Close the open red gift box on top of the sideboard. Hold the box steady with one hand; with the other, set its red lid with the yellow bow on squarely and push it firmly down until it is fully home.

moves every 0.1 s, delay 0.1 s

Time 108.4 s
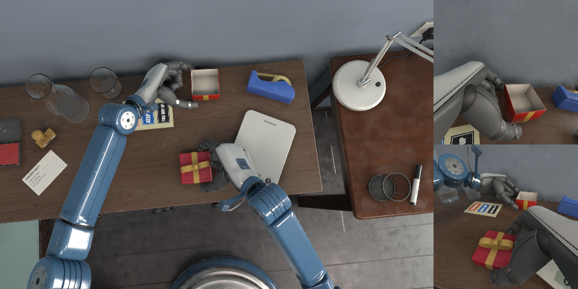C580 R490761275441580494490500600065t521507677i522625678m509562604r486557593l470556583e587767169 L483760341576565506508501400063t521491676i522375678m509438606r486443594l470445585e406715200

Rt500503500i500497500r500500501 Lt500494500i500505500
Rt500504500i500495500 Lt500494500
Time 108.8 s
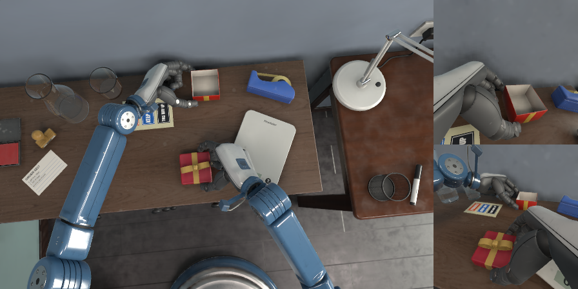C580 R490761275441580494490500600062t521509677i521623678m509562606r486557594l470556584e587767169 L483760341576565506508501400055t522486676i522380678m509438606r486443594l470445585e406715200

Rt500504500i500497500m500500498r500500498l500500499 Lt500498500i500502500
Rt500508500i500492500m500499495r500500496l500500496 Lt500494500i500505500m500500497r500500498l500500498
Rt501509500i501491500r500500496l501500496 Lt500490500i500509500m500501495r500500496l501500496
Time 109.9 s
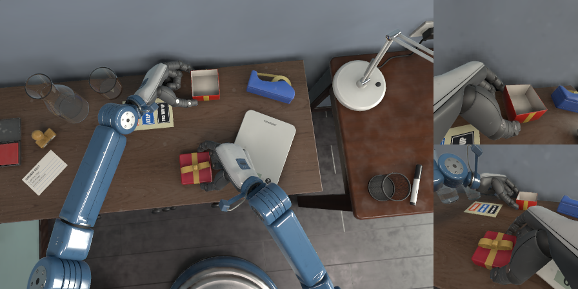C580 R490761275441580494490500600059t521511677i522621678m509561592r486558582l470558574e587767169 L483760341576565506508501400053t521484676i522381678m509439593r486442583l470442575e406715200

R500484503m500502498r499502498l500501499e493497511
R500476505 L500498498m500498498r499498498l500499498
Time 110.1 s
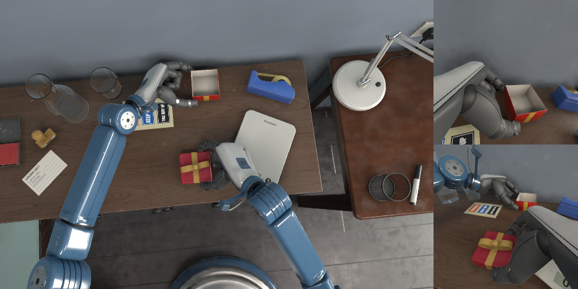C580 R490759276441580494490500600059t521511677i522621678m509562591r486558581l469559573e587767170 L483760341576565506508501400053t521484676i522381678m509438591r486442581l469441573e406715200

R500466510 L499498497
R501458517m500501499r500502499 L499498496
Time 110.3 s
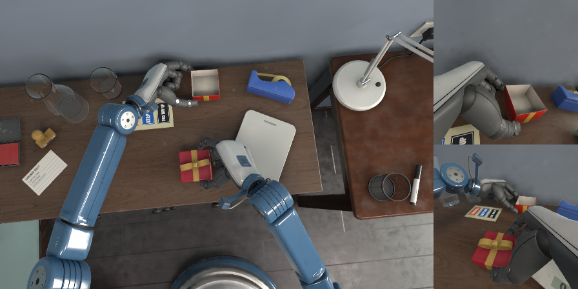C580 R490754277440580494490500600060t521511677i522621678m509564590r486560580l469559573e585766172 L483760341576565506508501400054t521484676i522381678m509437590r486441580l469441572e406715200

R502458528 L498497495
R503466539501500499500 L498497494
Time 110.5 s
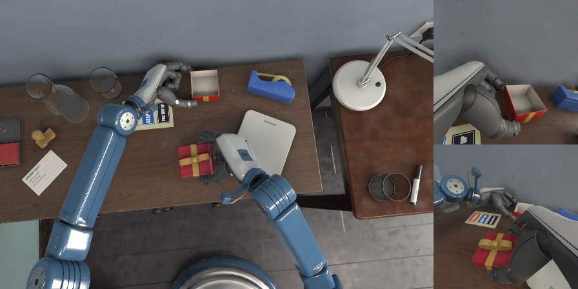C580 R490746281440580494490500600060t521511677i522621678m509564589r486561580l469559573e584764179 L483760340575565506508501400054t521484676i522381678m509437589r485440580l469441572e406715199

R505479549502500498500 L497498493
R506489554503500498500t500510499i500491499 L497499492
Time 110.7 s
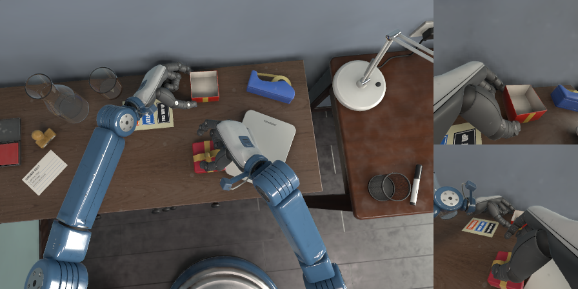C580 R491740290441581494490500600047t522520677i522612678m509564589r486561580l469559573e582760188 L482760339575565507508501400054t521484676i522381678m509437589r485440580l469441572e404715199

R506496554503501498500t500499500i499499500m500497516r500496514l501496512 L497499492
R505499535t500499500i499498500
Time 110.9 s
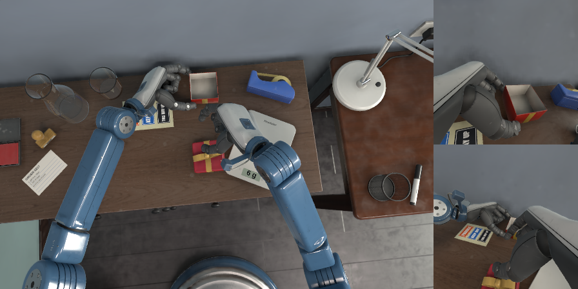C580 R492739301443582495489499599039t521525676i522607678m509564590r486561580l469559573e581755196 L482760338575565507508501400054t521484676i522381678m509437589r485440580l469441572e403716197

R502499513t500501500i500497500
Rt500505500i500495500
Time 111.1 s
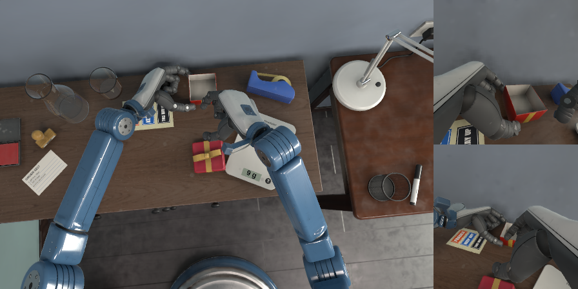C580 R493739308443582495490498599041t522522677i521608678m509561604r486557592l470555584e580752201 L481760338575565507508501400054t521484676i522381678m509437589r485440580l469441572e402716197

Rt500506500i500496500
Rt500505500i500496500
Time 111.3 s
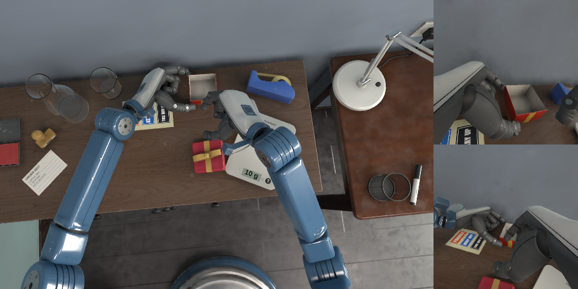C580 R493739308443582497490497600035t522526677i522605678m509561605r486557593l470555584e580752201 L481760337576565506508501400054t521484676i522381678m509437589r485440580l469441572e402716197

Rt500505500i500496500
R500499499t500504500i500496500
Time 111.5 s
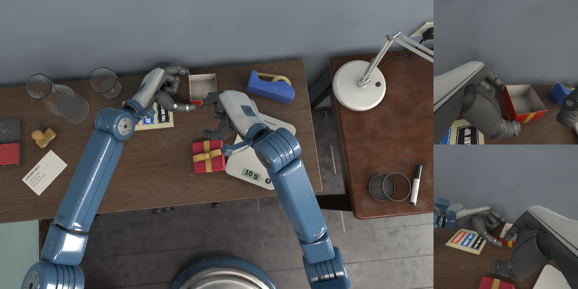C580 R493739308443582497491497600031t522529677i522602678m509561605r486557593l470555584e580752201 L481760337576565506508501400054t521484676i522381678m509437589r485440580l469441572e402716197

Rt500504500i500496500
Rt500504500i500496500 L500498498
